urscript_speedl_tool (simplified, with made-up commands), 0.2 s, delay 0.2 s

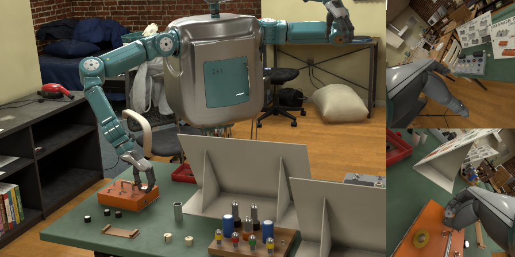R -214 747 1668, -1 100 1, 79 1 -61, 17, tips 14 31 124, 24 63 125, 6 63 125. L 515 315 1960, 0 100 0, -41 0 91, 96, tips 15 12 123, 21 -106 124, 4 -106 125. Base. Camera 807, -2 31 95, 100 6 0

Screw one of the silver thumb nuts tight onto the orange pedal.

right: speedl(in_tool([0.004, -0.005, 0.001, 0.00, 0.03, 0.61]), a=5)
right: rq_move(249)
right: set_thumb([0.000, 0.000, 0.000])
right: set_index([0.000, 0.000, 0.000])
right: set_middle([0.000, 0.000, 0.000])
left: speedl(in_tool([0.000, 0.000, 0.000, 0.00, 0.00, 0.00]), a=5)
left: rq_move(0)
left: set_thumb([0.000, 0.000, 0.000])
left: set_index([0.000, 0.000, 0.000])
left: set_middle([0.000, 0.000, 0.000])
set_base([0.000, 0.000, 0.00])
